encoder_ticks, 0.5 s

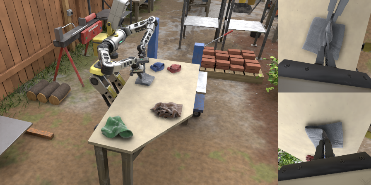R joints 90 63 -103 137 -109 55 -12, 344 -127 832, 24 39 -89, -97 3 -24, 5. L joints 114 17 -126 128 60 -37 38, 337 -26 832, 25 -41 -88, -97 -7 -24, 7. Torso joints 320. Base. Camera 831 -1738 1803, -25 79 -56, 95 30 1
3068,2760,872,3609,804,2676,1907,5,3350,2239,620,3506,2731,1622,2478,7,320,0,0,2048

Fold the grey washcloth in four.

2996,2776,803,3669,581,2644,2018,5,3233,2218,619,3557,2517,1489,2622,5,319,0,0,2048
